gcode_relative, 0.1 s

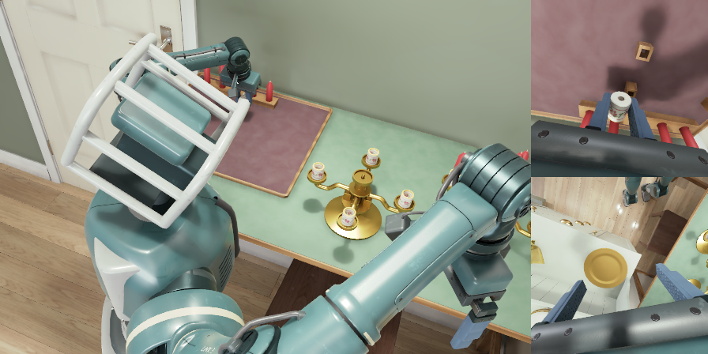R 372 -304 473, 0 0 -100, 0 100 0, 110. L 296 665 63, 16 21 -96, -81 59 0, 27. Base. Camera 58 -603 1040, 17 68 -71, 98 -20 4

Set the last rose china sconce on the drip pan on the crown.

T2 G91 G1 X-2.7 Y-23.3 Z0.7 A0.1 B-0.1 C1.2 S1.2
